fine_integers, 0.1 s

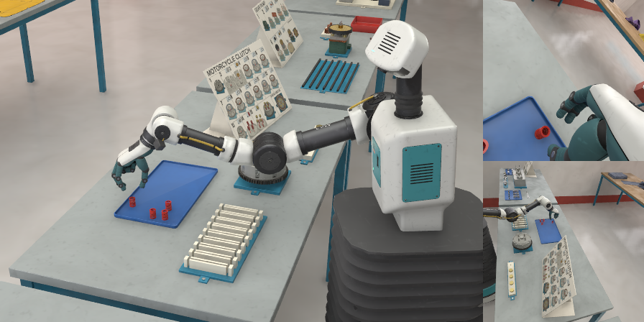R 748 -250 73, 0 0 -100, 100 8 0, 39, tips 15 20 124, 24 73 125, 6 74 125, -10 40 66, -21 39 60. Base. Camera 517 1468 1054, -5 -88 -47, -100 5 1
74780,-25029,7255,-21279,-23107,35,3850,1501,2018,12424,2371,7347,12534,591,7390,12494,-965,4020,6585,-2148,3887,5953,0,0,0

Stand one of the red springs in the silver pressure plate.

75061,-24424,5047,-21570,-22816,36,2974,1498,2476,12423,2372,6897,12533,673,7034,12495,-969,4016,6592,-2147,3868,5969,-6,-24,-2
